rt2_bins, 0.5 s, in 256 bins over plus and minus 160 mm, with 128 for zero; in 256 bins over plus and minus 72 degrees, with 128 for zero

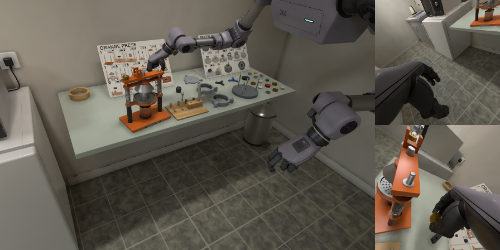R 439 -475 967, 0 -1 -100, 96 -28 0, 20, tips 14 27 124, 22 62 126, 5 62 125, -12 42 56, -28 40 51. L 200 256 947, -14 -15 -98, -99 10 12, 59, tips 15 -9 124, 24 -84 125, 5 -84 126, -11 -40 66, -27 -37 60. Base. Camera 713 649 1479, -31 -75 -58, -94 35 6

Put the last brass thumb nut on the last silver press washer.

0 136 170 199 128 127 152 240 128 128 128 128 128 128 128 128 128 128 128 128 128 128 128 128 128 128 128 128 128 97 128 128 128 128 128 128 128 128 128 128 128 128 128 128 128 128 128 128
